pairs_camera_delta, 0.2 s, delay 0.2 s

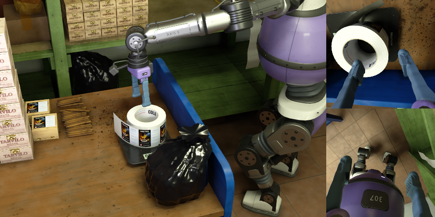R 248 -542 2061, 0 82 58, 46 -51 73, 100. L -74 -38 1610, 5 87 49, -47 -41 78, 65. Camera 1044, 1 -82 -58

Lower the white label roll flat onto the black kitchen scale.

R: position x=+0 y=+0 z=+0 rotation rx=+0.0 ry=+0.0 rz=+0.1 | L: position x=+43 y=-66 z=-14 rotation rx=-0.5 ry=+0.1 rz=+0.1 grip=+35
